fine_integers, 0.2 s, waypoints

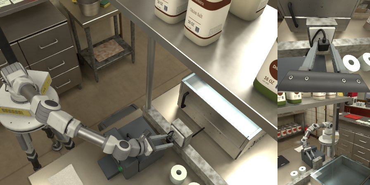R 802 -199 1023, 75 51 -42, 56 -83 0, 37. Camera 748 -754 2051, -9 62 -78, 99 14 0
80205,-19881,102264,-23083,-7077,-14718,3669

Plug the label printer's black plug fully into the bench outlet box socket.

80630,-19571,102317,-23045,-7017,-14786,0
